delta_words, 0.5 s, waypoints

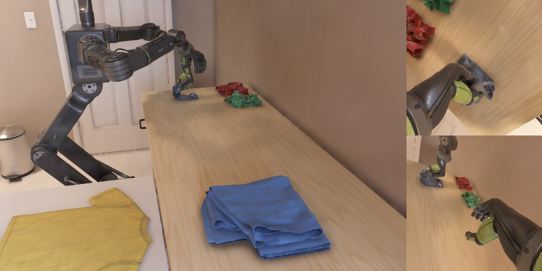R -52 392 1563, 9 98 15, 54 -18 83, 43, tips 15 18 124, 21 76 125, 4 76 125, -12 76 122, -28 78 109. L -146 576 1942, -65 76 0, -76 -65 -2, 8, tips 17 -30 125, 22 -54 126, 4 -51 127, -13 -47 122, -28 -49 110. Base. Camera 1423, -1 41 91, 100 2 0

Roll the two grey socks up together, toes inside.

R right 0t500500500i500501500m500501500r500500500l500500500 L right 5 up 1 ccw 1 tipleft 21 close 8t500477493i498513496m500510495r500501500l500500500 B500500500
